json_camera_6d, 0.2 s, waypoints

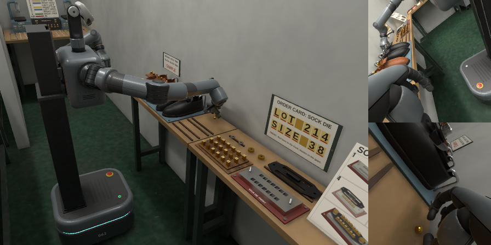R 177 -44 1555, 32 68 66, -38 -55 74, 11, tips 18 27 107, 26 66 109, 6 44 75, -13 40 67. L -547 -355 1892, -2 87 48, -64 -38 67, 45, tips 17 -4 124, 27 -88 125, 6 -44 75, -13 -40 66. Base. Camera 1485, 3 -88 -48
{"right": {"position": [0.177, -0.044, 1.555], "rotation": [-0.870, 0.486, -0.082, -0.379, -0.553, 0.742], "gripper": 0.011, "thumb": [0.018, 0.027, 0.107], "index": [0.026, 0.066, 0.109], "middle": [0.006, 0.044, 0.075], "ring": [-0.013, 0.040, 0.067]}, "left": {"position": [-0.547, -0.355, 1.892], "rotation": [-0.768, 0.300, -0.565, -0.640, -0.381, 0.667], "gripper": 0.045, "thumb": [0.017, -0.004, 0.124], "index": [0.027, -0.088, 0.125], "middle": [0.006, -0.044, 0.075], "ring": [-0.013, -0.040, 0.066]}, "base": [0.000, 0.000, 0.000]}

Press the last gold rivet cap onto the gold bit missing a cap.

{"right": {"position": [0.177, -0.037, 1.565], "rotation": [-0.859, 0.493, -0.137, -0.425, -0.537, 0.729], "gripper": 0.011, "thumb": [0.018, 0.027, 0.107], "index": [0.025, 0.066, 0.109], "middle": [0.006, 0.043, 0.074], "ring": [-0.013, 0.040, 0.066]}, "left": {"position": [-0.547, -0.355, 1.892], "rotation": [-0.768, 0.299, -0.566, -0.640, -0.381, 0.667], "gripper": 0.045, "thumb": [0.017, -0.004, 0.124], "index": [0.027, -0.088, 0.125], "middle": [0.006, -0.044, 0.074], "ring": [-0.013, -0.040, 0.067]}, "base": [0.000, 0.000, 0.000]}
